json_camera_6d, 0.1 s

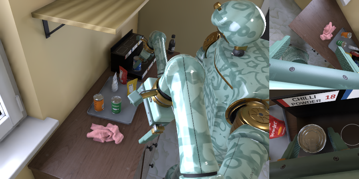R 14 -159 1344, -53 56 64, 28 -59 76, 64. L 13 82 615, -43 55 72, -20 -83 52, 110. Base. Camera 1609, 5 -77 -63
{"right": {"position": [0.014, -0.159, 1.344], "rotation": [-0.800, -0.581, -0.151, 0.285, -0.589, 0.756], "gripper": 0.064}, "left": {"position": [0.013, 0.082, 0.615], "rotation": [-0.881, -0.084, -0.466, -0.197, -0.831, 0.521], "gripper": 0.110}, "base": [0.000, 0.000, 0.000]}

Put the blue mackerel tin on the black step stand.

{"right": {"position": [0.015, -0.159, 1.344], "rotation": [-0.799, -0.582, -0.152, 0.285, -0.589, 0.756], "gripper": 0.071}, "left": {"position": [0.013, 0.083, 0.615], "rotation": [-0.881, -0.084, -0.466, -0.196, -0.831, 0.521], "gripper": 0.110}, "base": [0.000, 0.000, 0.000]}
